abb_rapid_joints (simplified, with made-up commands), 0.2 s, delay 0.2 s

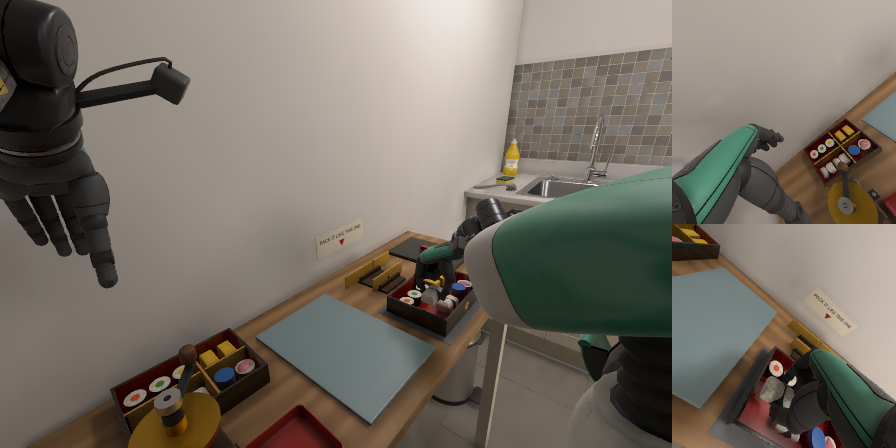R joints 133 86 -99 133 79 -75 43, 466 -265 82, 0 -1 -100, 99 11 -1, 17, tips 15 24 124, 15 70 125, 6 44 69, -10 41 61, -22 39 56. L joints 144 54 -80 81 -91 101 -152, 540 301 348, 1 0 -100, -100 0 -1, 96, tips 15 12 123, 21 -106 124, 4 -106 125, -13 -107 122, -28 -104 102. Torso joints 139. Camera 130 309 488, 71 -61 -34, -66 -75 -5
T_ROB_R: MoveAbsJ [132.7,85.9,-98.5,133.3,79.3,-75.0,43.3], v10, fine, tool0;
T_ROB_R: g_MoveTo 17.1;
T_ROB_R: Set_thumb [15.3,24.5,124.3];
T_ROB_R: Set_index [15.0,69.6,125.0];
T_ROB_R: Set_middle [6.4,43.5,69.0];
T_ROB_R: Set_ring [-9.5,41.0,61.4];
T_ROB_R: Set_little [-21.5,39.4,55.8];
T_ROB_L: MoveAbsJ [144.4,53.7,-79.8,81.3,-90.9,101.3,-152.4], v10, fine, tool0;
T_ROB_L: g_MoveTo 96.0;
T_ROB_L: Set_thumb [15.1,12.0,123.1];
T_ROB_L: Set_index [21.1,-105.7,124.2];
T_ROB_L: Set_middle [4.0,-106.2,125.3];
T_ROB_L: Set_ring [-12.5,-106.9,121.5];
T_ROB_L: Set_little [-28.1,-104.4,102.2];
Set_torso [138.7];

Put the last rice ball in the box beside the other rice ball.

T_ROB_R: MoveAbsJ [132.0,86.2,-99.0,133.8,78.4,-74.4,43.7], v20, fine, tool0;
T_ROB_R: g_MoveTo 2.1;
T_ROB_R: Set_thumb [15.4,27.8,123.2];
T_ROB_R: Set_index [16.0,67.0,124.5];
T_ROB_R: Set_middle [6.3,43.6,68.9];
T_ROB_R: Set_ring [-9.6,41.2,61.4];
T_ROB_R: Set_little [-21.4,39.3,55.7];
